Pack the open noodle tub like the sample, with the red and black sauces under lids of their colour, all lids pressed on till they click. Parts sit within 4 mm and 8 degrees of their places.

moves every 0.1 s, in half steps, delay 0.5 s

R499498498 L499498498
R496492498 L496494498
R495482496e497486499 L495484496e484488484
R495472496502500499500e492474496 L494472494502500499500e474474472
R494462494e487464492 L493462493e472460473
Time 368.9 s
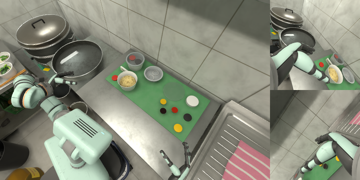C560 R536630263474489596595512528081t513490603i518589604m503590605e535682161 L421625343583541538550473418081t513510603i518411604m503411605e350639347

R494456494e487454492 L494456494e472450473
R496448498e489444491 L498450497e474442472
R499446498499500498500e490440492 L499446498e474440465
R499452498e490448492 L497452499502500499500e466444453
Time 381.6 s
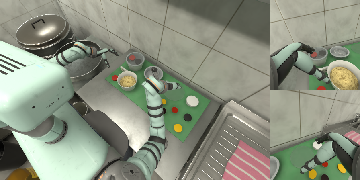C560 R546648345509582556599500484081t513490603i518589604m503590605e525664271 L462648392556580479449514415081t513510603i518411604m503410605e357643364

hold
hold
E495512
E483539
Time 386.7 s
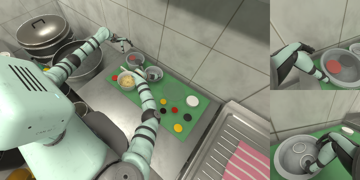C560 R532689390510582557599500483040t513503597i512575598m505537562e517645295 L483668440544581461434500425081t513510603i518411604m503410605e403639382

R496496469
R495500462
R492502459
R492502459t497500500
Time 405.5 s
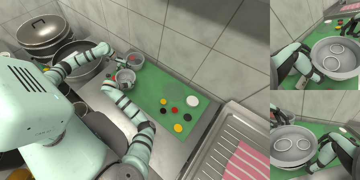C560 R484678363491589544598500520040t512503597i512575597m505537562e513659286 L478678393509589455402500481041t512497597i512425597m505463562e387647376

R502498485e492514485 L498498510
R504496483e491516484 L497496511
L498496504
hold
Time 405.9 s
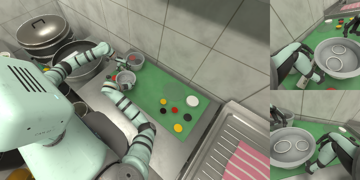C560 R484679361491589544598500520040t512503597i512575597m505537562e513660284 L477679395509589455402500481041t512497597i512425597m505463562e388648376

hold
hold
hold
hold
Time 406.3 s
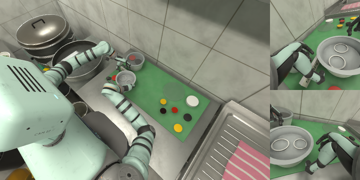C560 R484679359491589544598500520040t512503597i512575597m505537563e512662281 L477679398509589455402500481041t512497597i512425597m505463562e388647376

hold
R498494504 L503496489
R499494511e505484517 L505494482
R498494513e508482517 L504494483
R500496508500498500500e508486512 L501494486500498500500
R507496505500486500500e527486503 L492496488500486500500
R515496502500474500500 L483496491501474499500e464510484
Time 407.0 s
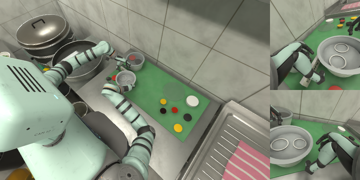C560 R484680359491589544598500520040t512503597i512575597m505537563e512662281 L477679398509589455402500481041t512497597i512425597m505463562e389647376

R518496502501470501500 L482496489500470500500e463510483
R517496501501474501500i501499501 L485496492500474500500t501499500
R513496494500484500500t501500501 L489496499500484500500
R508498490 L493498507
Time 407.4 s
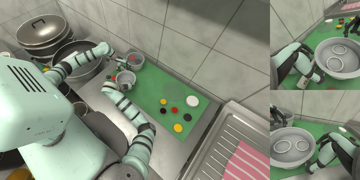C560 R484679362491589544598500520040t512503597i512575597m505537563e513660284 L478679395509589455402500480041t512497597i512425597m505463562e388648376

R505506490 L497504506
R502510493 L499510501
R499514496 L500514497
R499514499t500500499 L500514494
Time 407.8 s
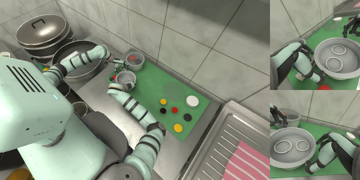C560 R487679363483589542592500539040t512503597i512575597m505537563e525654283 L475679393518589458408500461041t512497597i512425597m505463562e379649372

hold
R500500497 L500500497
hold
hold
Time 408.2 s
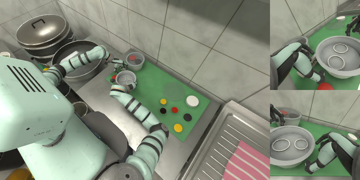C560 R488680362482589541591500542040t513503597i513575598m505537563e527654282 L474680395519589458409500458040t513496597i512425597m505463562e379649372

R499496501 L502496493
R495496507 L505496488
R495496510 L505496485
R495496507500502500500 L506496486
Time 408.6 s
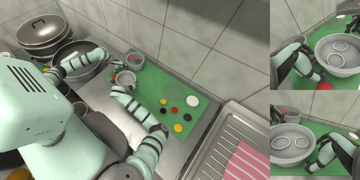C560 R488683362482589541591500542040t513503597i513575598m505537563e527655281 L474683395519589458409500458040t513496597i512425597m505463562e379651371

R496496501500508500500 L512496492500508500500
R496498496501516501500i500500499 L517496495500518500500t500501500
R496498493501520501500 L521498497500520500500
R498496491500522500500t501501501 L523498498500520500500t502500500
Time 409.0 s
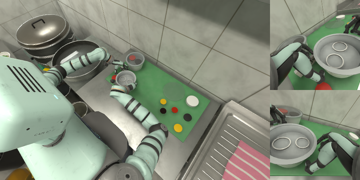C560 R488683363482589541591500542040t513503597i513575598m505537563e526654282 L474683394519589458409500458040t513496597i512425597m505463562e379651371

R496496493501520499500e456524499 L520496498500520500500i501501500
R498498491501518499500e458526495 L517496498501518499500t503499500
R501496486e469522490 L510494505503510500500
R501494480e484520485 L501494513
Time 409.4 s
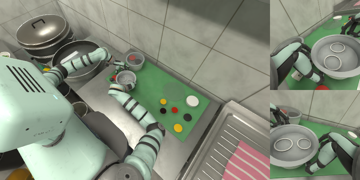C560 R487683364484589542593500536040t512503596i513575598m505537563e522656283 L476683392516589457407500464040t511497597i512424597m505463562e382651372

R504494478500502500500e490518482 L498494515500500500500t502499501
R504496478e492516483 L496494514t499500500
Re496508490 L497494508
R500498494 L499496501
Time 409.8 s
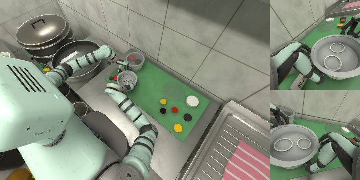C560 R487683363490589544598500521040t512504597i513575597m505537563e514661282 L480683393510589455402500479041t512497597i512425597m505463562e389650374

hold
hold
R500478497e504492507 L500478497
R505460493e507490510 L500462497
